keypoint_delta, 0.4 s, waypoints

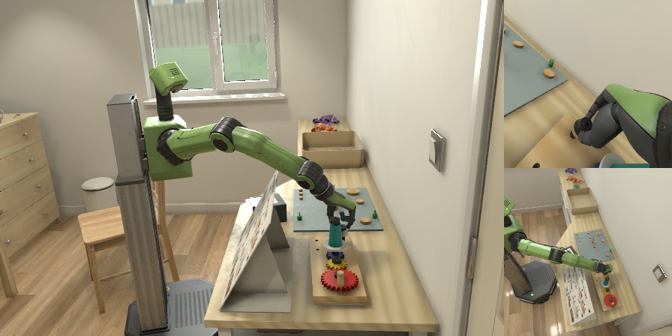R 248 641 1244, 1 100 4, 99 -2 12, 15, tips 15 27 124, 15 69 125, 6 45 69, -11 41 61. Base. Camera 737, -2 32 95, 100 6 0

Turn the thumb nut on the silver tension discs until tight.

R500500501505499499495499498t483505500i516496500m500500500r500500500 B500500500
